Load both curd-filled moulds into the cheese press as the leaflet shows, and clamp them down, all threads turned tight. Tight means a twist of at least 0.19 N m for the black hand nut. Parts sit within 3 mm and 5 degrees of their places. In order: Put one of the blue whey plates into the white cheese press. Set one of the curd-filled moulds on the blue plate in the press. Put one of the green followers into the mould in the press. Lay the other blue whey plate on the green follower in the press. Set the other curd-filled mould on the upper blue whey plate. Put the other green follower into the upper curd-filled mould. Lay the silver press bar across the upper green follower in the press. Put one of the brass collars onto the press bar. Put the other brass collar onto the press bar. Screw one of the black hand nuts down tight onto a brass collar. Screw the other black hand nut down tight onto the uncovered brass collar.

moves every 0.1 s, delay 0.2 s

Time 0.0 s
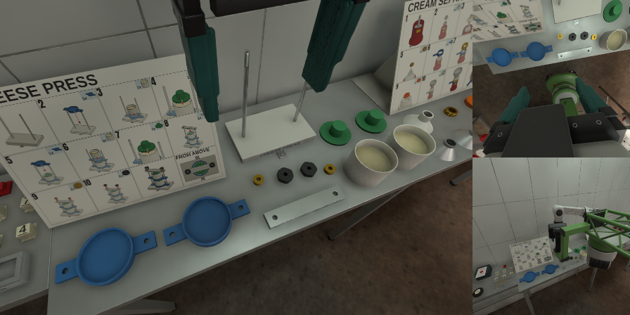C556 R507536290500600500593500536094e586495305

hold
R500498500
R500493500e500493500
R500486500e500486500
R500480499e500480500
R500475499e500477499
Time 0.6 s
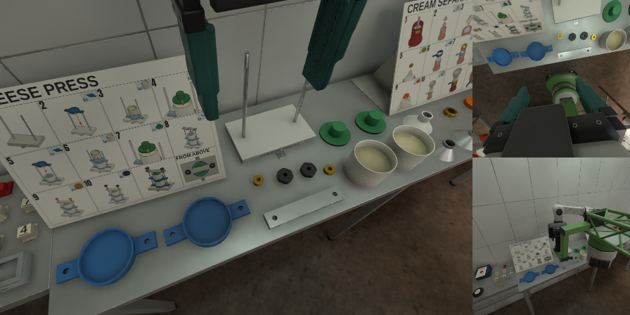C556 R507534290500600500593500536094e586493305

R500474500e500477499
R500477500e500479500
R500479500e500480500
R500480500e500481500
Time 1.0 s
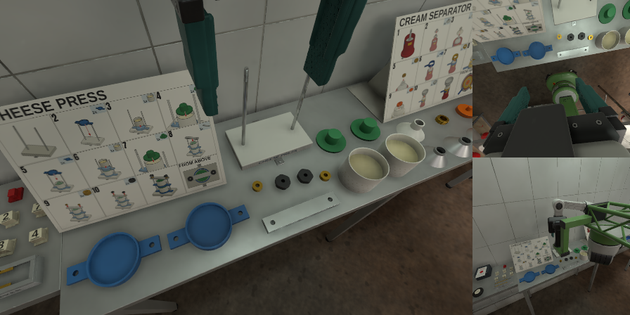C556 R509530286500600500594500534094e588490299

R500482500e500482500
R500482500e500482501
R500480499e500480500
R500480499e500480500
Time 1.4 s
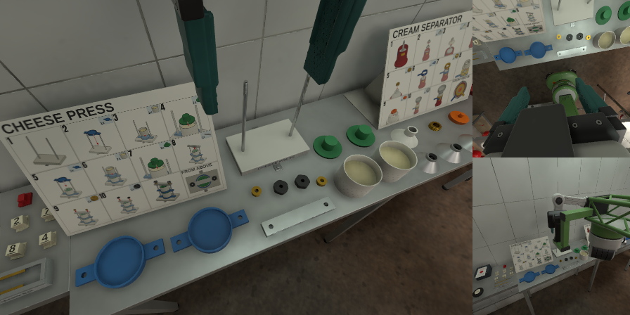C555 R504532288500600500594500535094e583493303

R500480500e500480500
R500480500e500480500
R500481500e500481500
R501481500e500481500
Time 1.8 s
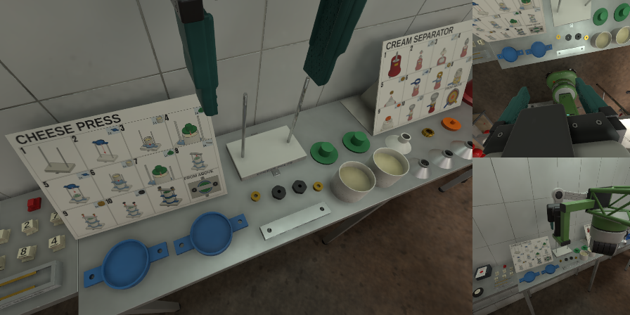C555 R507531291500600500593500536094e586491306

R501483500e501482501
R500489499e501485501
Re500493501
R500499500
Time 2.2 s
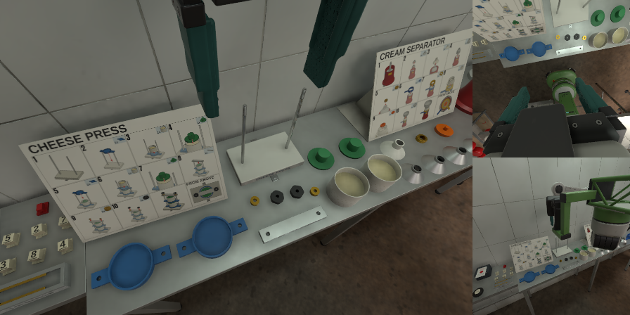C556 R508531286500600500594500535094e587490300

hold
hold
hold
hold
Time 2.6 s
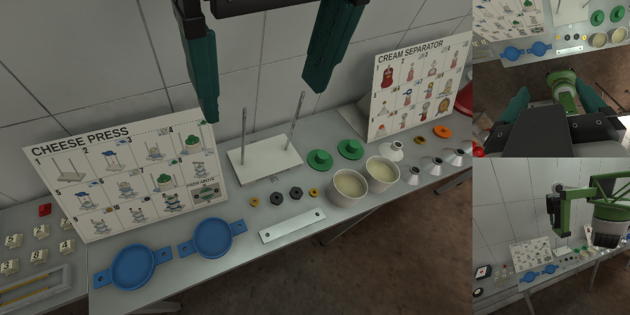C556 R509539290500600500593500536094e588498305

B502504500
B505514500
B510525500
B515536500
B518545500
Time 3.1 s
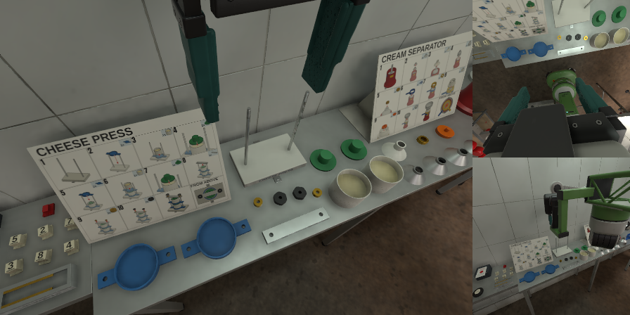C556 R502535290500600500593500537094e581494306

B520552501
B522556501
B523558500
B523557501
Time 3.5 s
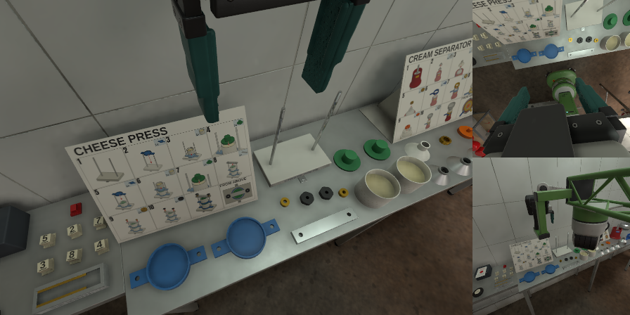C556 R500538291500600500593500537094e580497307

B521552501
B519546500
B515537500
B510526501
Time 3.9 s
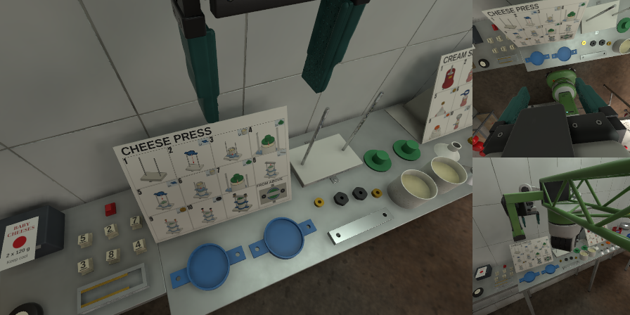C555 R503533291500600500593500536094e582493307

B506514501
hold
hold
hold
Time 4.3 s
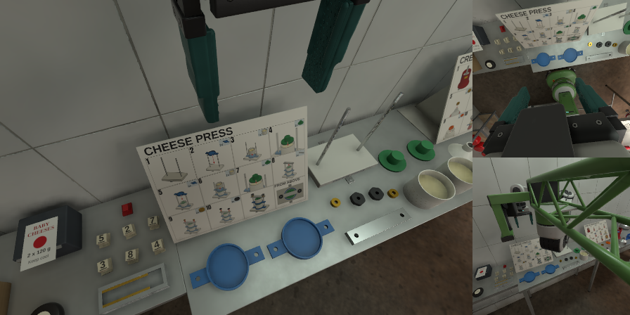C556 R507530291500600500593500536094e586489306

hold
hold
hold
hold
R499512497500504500460
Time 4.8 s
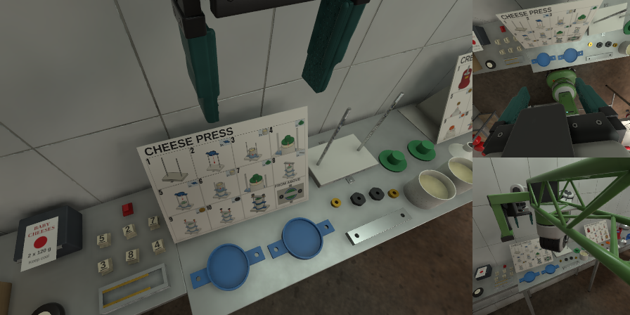C556 R507530291500600500593500536094e586489306

R499526493500509500460
R498540490500514500460
R498549488500518500500
R497554486500519500500
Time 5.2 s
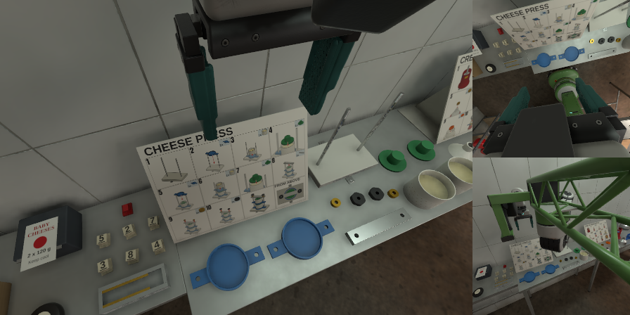C556 R507540288501600500597499524094e586492307

R497555486500520501460
R497555486500520501460
R498555486500520501460
R497555486500520500464
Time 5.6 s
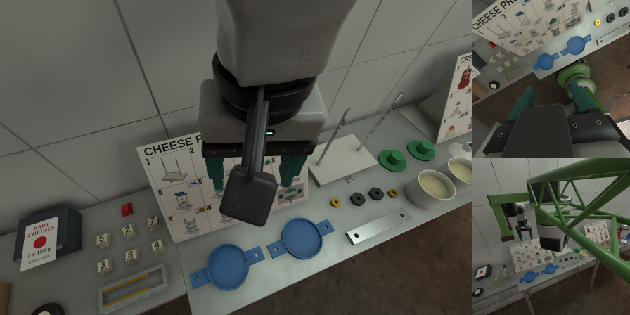C556 R505563283500600500600500496062e583500310

R497555486500520500500
R497555486500520501500
R497555486500520501500
R497555485500520500500
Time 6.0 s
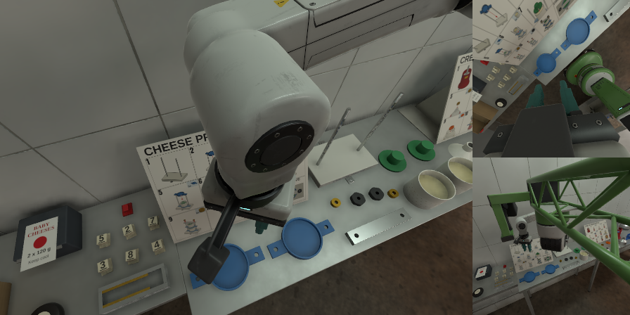C556 R504587277500600500594500467026e576511314

R497556486500520500500
R498555486500520501500
R498555486500520501500
R497555486500520500500
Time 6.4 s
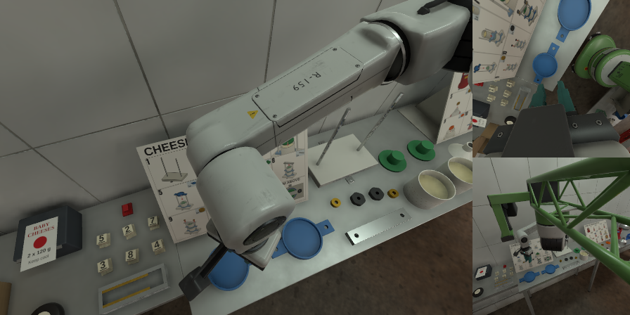C556 R503611271500600500581500441026e568529316

R497554487500519500500e493550491
R498547488500517500500e497545489
R499538490500514500500
R499526493501510500500
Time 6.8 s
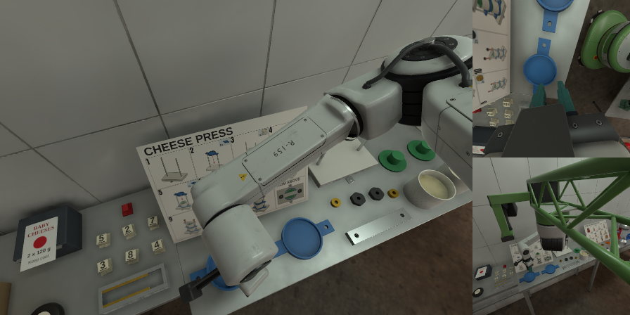C556 R502633266500600500562500422026e565549313

R499516496501506501500
R500507498
hold
hold
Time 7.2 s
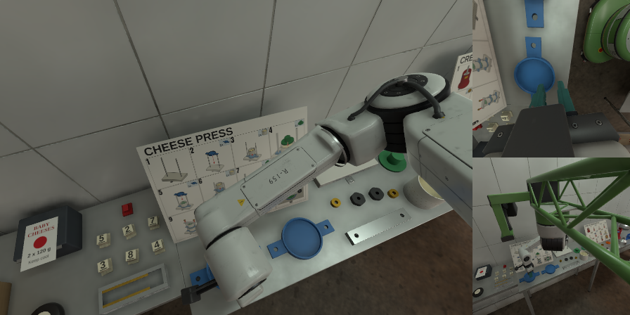C556 R502641263500600501554501416026e565556310

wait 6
R499499500
hold
hold
hold
